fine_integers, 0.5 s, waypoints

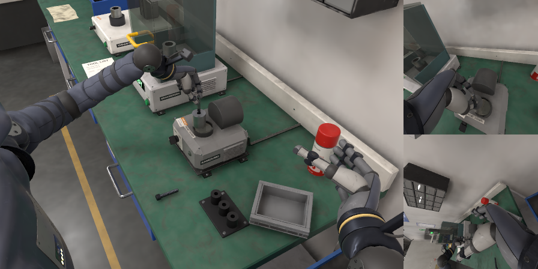R 566 -166 445, 0 100 8, 93 4 -38, 96, tips 15 -12 123, 21 106 124, 4 106 125, -13 107 122, -28 104 102. L 596 333 230, 27 -32 -91, -76 -65 0, 7, tips 15 -31 124, 16 -62 125, 6 -43 74, -10 -40 66, -21 -39 60. Camera 201 -424 834, 36 66 -66, 88 -48 0
56580,-16588,44523,-12944,-8722,-9443,9600,1492,-1201,12307,2112,10563,12425,393,10631,12533,-1256,10666,12163,-2815,10435,10224,59626,33274,22989,26400,-12090,5822,652,1517,-3115,12375,1557,-6210,12492,620,-4324,7404,-966,-4025,6559,-2144,-3914,5950

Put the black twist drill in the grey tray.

56561,-16595,44538,-12945,-8720,-9444,9600,1492,-1200,12307,2113,10562,12425,393,10631,12533,-1256,10666,12164,-2815,10434,10224,59613,33235,22754,26401,-12096,5841,592,1470,-3337,12421,1516,-5869,12558,596,-4337,7390,-978,-4045,6620,-2141,-3878,6018
